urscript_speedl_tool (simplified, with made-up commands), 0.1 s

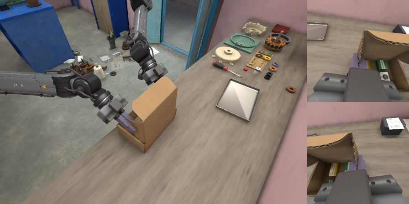R -63 477 280, 71 55 -43, -51 -1 -86, 6. L 71 478 450, 58 55 -60, -72 1 -69, 6. Base. Camera 1409, 1 77 64, 100 -2 0

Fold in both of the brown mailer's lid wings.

right: speedl(in_tool([-0.008, -0.022, -0.007, -0.41, 0.08, 0.35]), a=5)
right: rq_move(255)
left: speedl(in_tool([-0.007, 0.023, -0.006, 0.47, 0.12, -0.35]), a=5)
left: rq_move(255)
set_base([0.000, 0.000, 0.00])
